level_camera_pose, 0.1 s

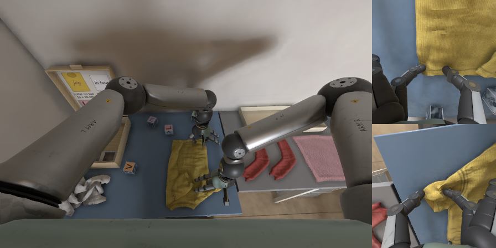R 146 669 166, 0 100 -1, -100 0 -1, 37, tips 0 -28 145, 23 103 129, 0 27 146, -23 99 133. L 75 669 398, 0 100 0, -100 0 -1, 34, tips 0 27 145, 23 -103 129, 0 -25 147, -23 -102 129. Base. Head 0 52. Camera 1508, 0 79 61, 100 0 0
R536667291500600499400500499037t500500500i500500500m500500500r500500500 L519667349500600500400500499034t500500500i500500500m500500500r500500500 B500500500 E500500

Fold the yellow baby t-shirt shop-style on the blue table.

R536668291500600499400500499039m500501501r500503497 L519668349501600500400501499035
